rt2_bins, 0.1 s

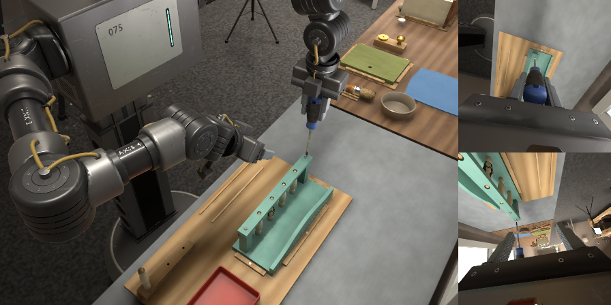R 429 58 234, -9 70 -71, -99 -13 0, 84. L 491 200 288, 1 0 -100, 98 20 1, 33. Base. Camera 860 -433 925, -49 47 -74, 71 71 -2

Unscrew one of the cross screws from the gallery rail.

0 128 128 128 128 128 128 59 128 129 128 128 127 87 255 128 128 128
